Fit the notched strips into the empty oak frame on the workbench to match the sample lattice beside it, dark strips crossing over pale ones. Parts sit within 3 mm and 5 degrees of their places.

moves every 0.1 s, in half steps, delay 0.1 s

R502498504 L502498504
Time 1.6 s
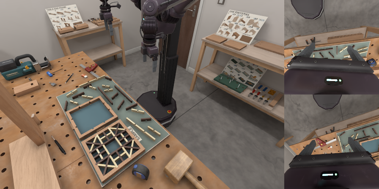C543 R442594512500600500543500410110e444521587 L510616435500600500543500410110e577520460

R502492504 L502492504
R502480504e501482496 L502478504e495482496
R502464504e500466494 L502462501e495464496
R502456504e500458494 L502456504e494458495
R502462504e500462494 L502462504e494460495
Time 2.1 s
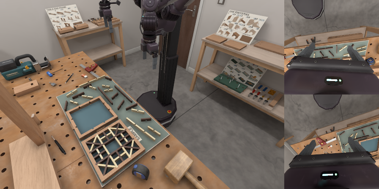C543 R442588512500600500543500410110e444516587 L510610435500600500543500410110e577516460

R500474503e500474494 L500474503e494472495
hold
hold
hold
L503496503
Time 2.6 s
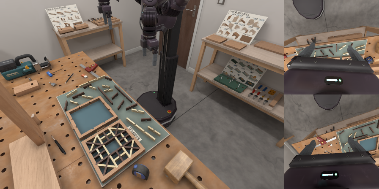C543 R442584512500600500543500410110e444511587 L510606435500600500543500410110e577510459

R503498505
B501501502
B505506509
B512513520
B519521532
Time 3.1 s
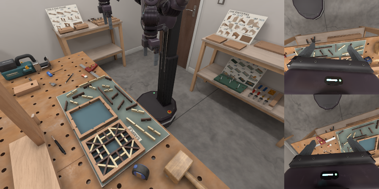C543 R443583509500600500545500410110e443511584 L512605434500600500544500410110e578510459

L499504492 B525528543
B530535552
B534540560
B537545567
B539548572
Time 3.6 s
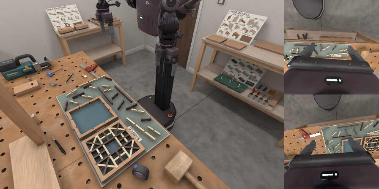C543 R450584467500600500561500421110e437511546 L532606407500600500561500421110e591510446

B540550575
B541552576
B542551576
B540549573
B538546568
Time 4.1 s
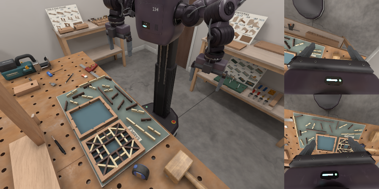C543 R477584411500600500581500441110e441511484 L573606376500600500581500441110e618510431

B535542562
B530536554
B525529545
B519522535
B513515524
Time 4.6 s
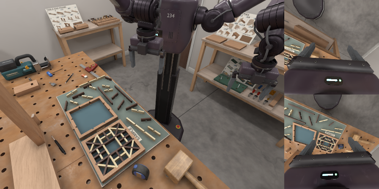C543 R507584376500600500591501460110e457511437 L608606362500600500591500459110e642510426

B507508512
hold
hold
hold
hold
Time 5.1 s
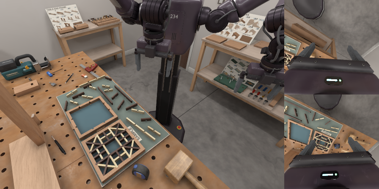C543 R511583373500600500593500462110e461511428 L612605362500600500593500462110e646510425

hold
hold
hold
hold
hold
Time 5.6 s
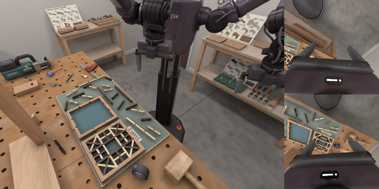C543 R512584372500600500593500463110e462511428 L613606361500600501593500463110e646510425

R496502505500498500460
R496516502500488500460e506498500
R494534500500478500460e503500500
R489554498500472500500e491518489
R484570497498468499460
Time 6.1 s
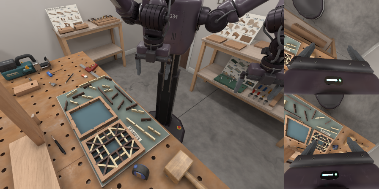C543 R510589372500600501596501473094e462510428 L613606361500600500593500462110e646510425

R480582496498466499460
R478590494500466500460
R480592496500466500460
R483590496497464500467e499534480
R483590496497466500500e500534482
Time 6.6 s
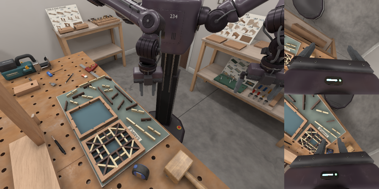C543 R505613369500600501600500506031e457521423 L613606361500600500593500462110e646510425

R483590496498466499500e503540479
R480592496500466500500e506544478
R478592494500466500500e508544478
R481590494498466499500e511546478
R481590494497466500500e513546479
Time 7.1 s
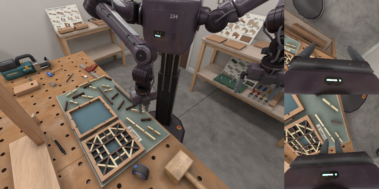C543 R500642367500600500591500542020e458534417 L613606361500600500593500462110e646510425

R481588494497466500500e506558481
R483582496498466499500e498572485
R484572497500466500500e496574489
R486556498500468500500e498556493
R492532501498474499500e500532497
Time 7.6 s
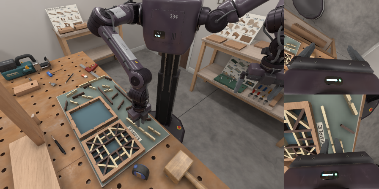C543 R496662365500600500575500566020e458548413 L613606361500600500593500462110e646510425

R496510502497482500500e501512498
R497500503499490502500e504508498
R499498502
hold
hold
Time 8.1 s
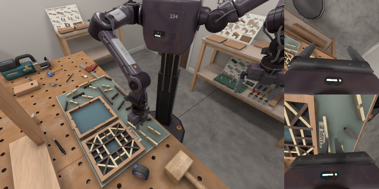C543 R495665364500600500566500575020e457552413 L613606362500600500593500462110e646510425

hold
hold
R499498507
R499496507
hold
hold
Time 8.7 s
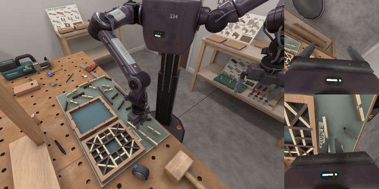C543 R495665365500600500566500575020e457552413 L613606361500600500593500462110e646510425

hold
R505498486
R510498467
R512498468
R508500478
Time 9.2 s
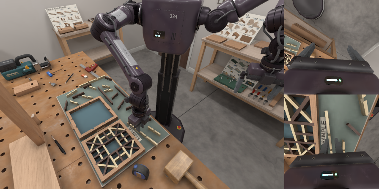C543 R497665360500600500566500575020e460553412 L613606361500600500593500462110e646510425

R504500490
R500498500
hold
hold
R499510502498498499500
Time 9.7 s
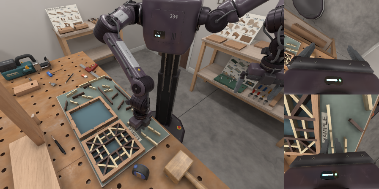C543 R498665358500600500566500575020e463554411 L613606362500600500593500462110e646510425

R499522502
R500526503500500500500
R500520503e507528498
R499510504e503522497
L499498504
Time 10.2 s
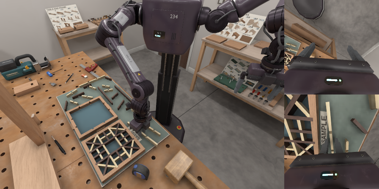C543 R498670357500600500566500575020e464558411 L613606361500600500593500462110e646510425

hold
R499498504500500500480
hold
R499498502
hold
hold
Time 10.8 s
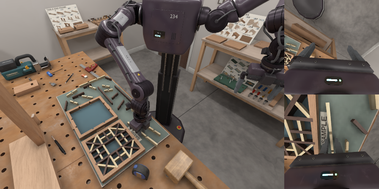C543 R498670357500600500566500575016e464559411 L613606361500600500593500462110e646510425

hold
R499498504
R499488504
R500474503
R499464502
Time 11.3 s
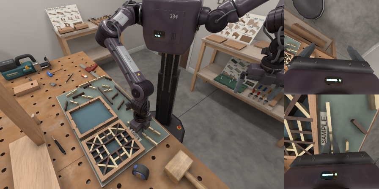C543 R498669358500600500566500575007e464558411 L613606361500600500593500462110e646510425

R496462505
R481468510500502500500
R460476516500504500500
R435486523500506500500
R416492530500506500500e442484527
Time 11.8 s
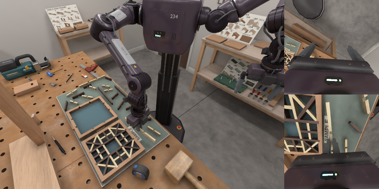C543 R494661359500600500567500574007e458553413 L613606361500600500593500462110e646510425

R403496535501504498500e440484532
R398498535501504498500
R395498536500506500500e430506547
R393498537499506502500
R395500538500506500500
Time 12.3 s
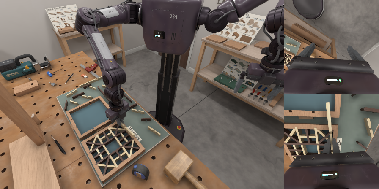C543 R468660367501600500571500571007e439550424 L613606361500600500593500462110e646510425

R395500536500506500500
R395500536500506500500e454510550
R395498536500506500500
R396500537502506501500
R402500534502506501500e469514542
